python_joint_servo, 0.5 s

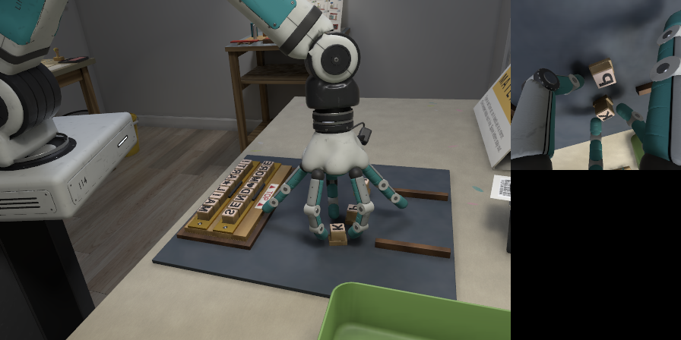R joints 4 31 104 -14 46 95, 591 -81 32, 0 -17 -99, 1 -99 17, 63, tips 0 -39 147, 110 -35 132, 23 32 147, -23 32 147, -111 -36 131. Torso joints 534. Base. Camera 546 -632 408, -12 89 -45, 99 9 -10
arm.servo_j([0.073, 0.536, 1.808, -0.240, 0.796, 1.660])
arm.gripper.move(0.063)
arm.move_thumb(0.000, -0.039, 0.147)
arm.move_index(0.110, -0.035, 0.132)
arm.move_middle(0.023, 0.032, 0.147)
arm.move_ring(-0.023, 0.032, 0.147)
arm.move_little(-0.111, -0.036, 0.131)
torso.move(0.534)
base.move(0.000, 0.000, 0.000)

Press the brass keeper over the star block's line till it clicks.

arm.servo_j([0.072, 0.471, 1.795, -0.224, 0.871, 1.636])
arm.gripper.move(0.062)
arm.move_thumb(0.000, -0.038, 0.147)
arm.move_index(0.114, -0.036, 0.128)
arm.move_middle(0.023, 0.031, 0.147)
arm.move_little(-0.113, -0.037, 0.129)
